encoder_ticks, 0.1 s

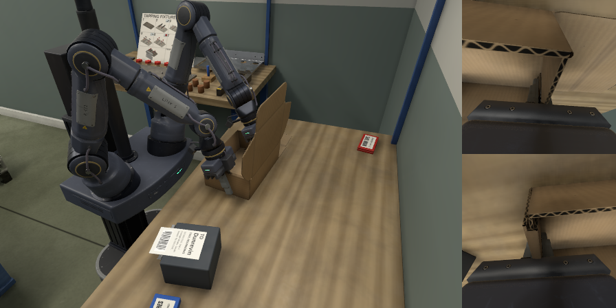R joints -44 32 -18 110 -33 34 52, 461 -46 858, 35 0 -94, 1 100 0, 9. L joints -26 21 -21 119 -46 20 44, 486 188 860, 49 0 -87, 0 100 0, 2. Torso joints 409. Base. Camera 805 -650 1471, -40 72 -57, 88 47 -3
1552,2414,1844,3300,1677,2432,2645,9,1752,2287,1809,3398,1520,2275,2552,2,409,0,0,2048

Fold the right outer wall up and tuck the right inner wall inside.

1537,2417,1825,3318,1654,2399,2665,0,1756,2263,1827,3390,1539,2304,2529,25,408,0,0,2048
